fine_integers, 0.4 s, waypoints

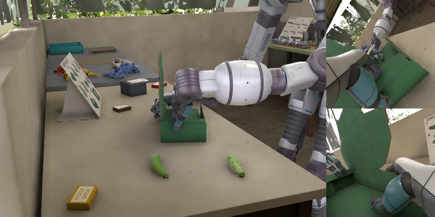R 621 -258 799, 35 77 -54, 91 -14 38, 44, tips 33 33 152, 29 102 155, 6 93 155. L 725 -25 860, 12 -41 -90, 61 75 -26, 60, tips 24 -20 153, 30 -102 154, 6 -98 154. Base. Camera 1411 1058 1285, -48 -83 -28, -86 51 -3
62057,-25809,79894,-17288,-18105,-12950,4369,3277,3332,15191,2865,10158,15461,621,9322,15473,72528,-2483,85991,8808,27058,-5254,5957,2388,-2006,15340,3021,-10168,15360,553,-9840,15422,0,0,0

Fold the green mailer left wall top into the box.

62503,-25840,79294,-17208,-18261,-12808,6185,2312,1450,15314,3008,10096,15463,619,10077,15476,72598,-2757,85391,8570,27631,-5468,5840,2141,-1845,15334,3004,-9768,15469,549,-9791,15421,-4,2,0
